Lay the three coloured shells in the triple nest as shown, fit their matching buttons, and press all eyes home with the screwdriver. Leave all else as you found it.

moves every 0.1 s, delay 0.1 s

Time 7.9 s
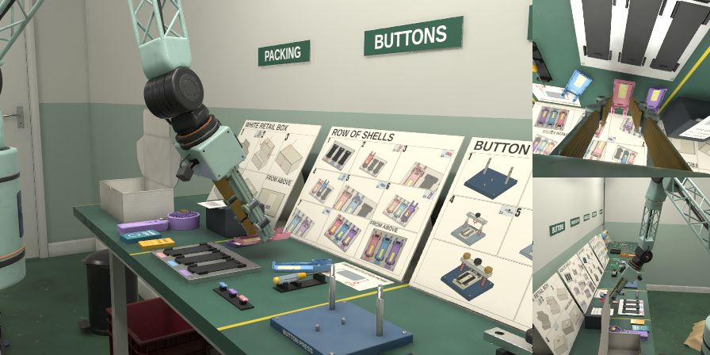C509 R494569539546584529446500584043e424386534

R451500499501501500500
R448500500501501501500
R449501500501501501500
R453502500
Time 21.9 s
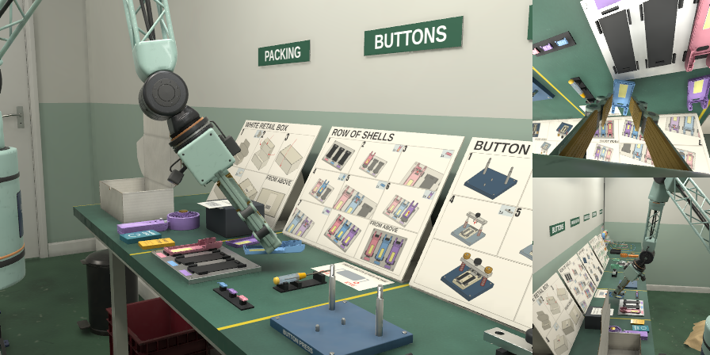C509 R499569518557582508483502599043e421387529

R444501511502481501500
R448502510502482501500
R455502508502484502500
R469501506502489502500
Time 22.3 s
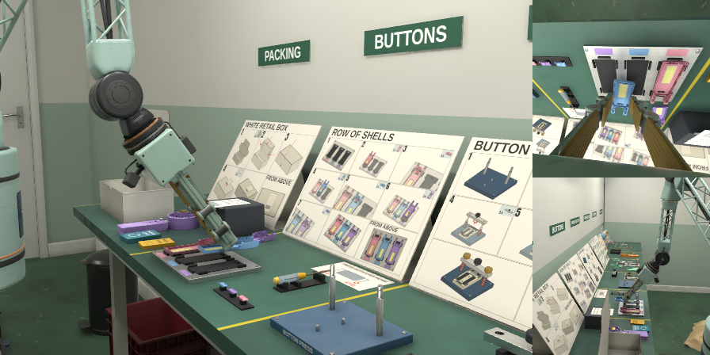C509 R476569522554582521460503591043e412384519

R483501504502494502500
R494501502501497502500
hold
hold
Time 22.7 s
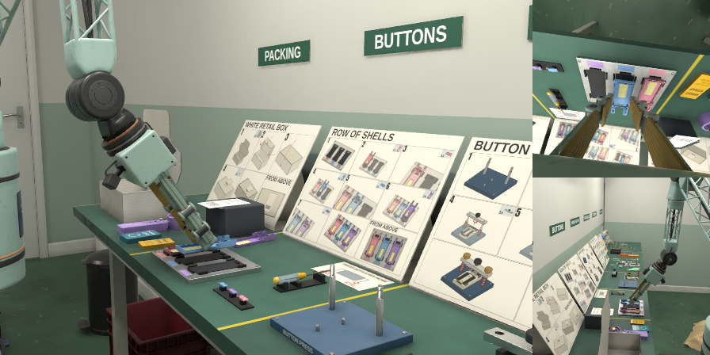C509 R467569524550582528450501587043e408384514

hold
hold
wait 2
R499502500
R499505500
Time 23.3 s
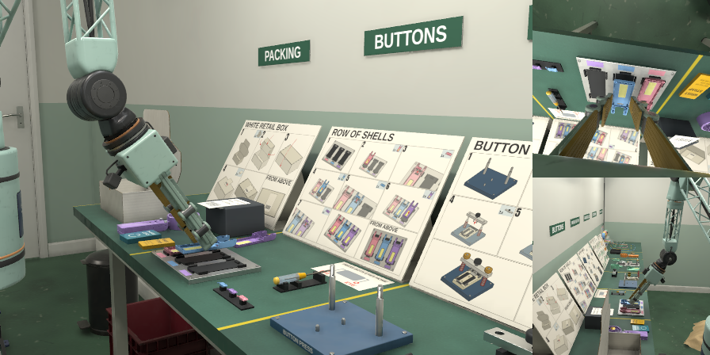C509 R467569524549582528450500586043e408384515

R500509500
R500511500
R500510500500500499500
R500506500
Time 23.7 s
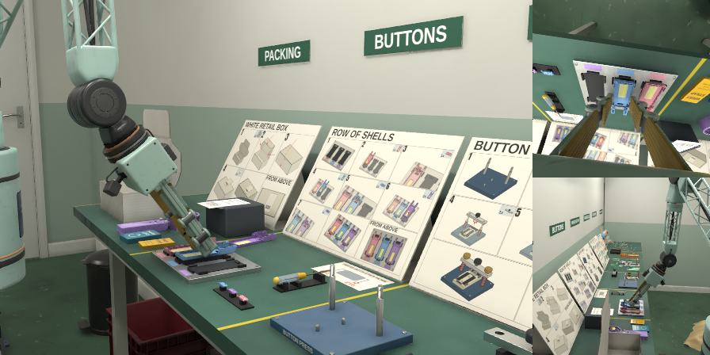C509 R467573524549582529450500586043e410387513

R500503500
hold
hold
R500500500500500501516
